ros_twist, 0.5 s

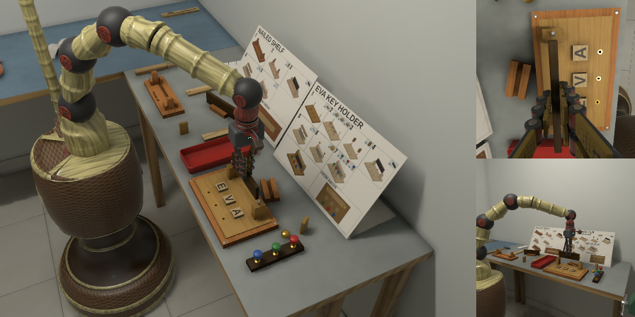R 433 -527 137, 0 0 -100, -100 0 0, 11. Base. Camera 14 -1397 1073, 30 67 -68, 91 -42 0

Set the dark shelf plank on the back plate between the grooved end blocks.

twist: {linear: {x: 0.000, y: -0.004, z: -0.015}, angular: {x: 0.00, y: 0.00, z: 0.00}}
gripper: {position: 0.000}
cmd_vel: {linear: {x: 0.000, y: 0.000}, angular: {z: 0.000}}
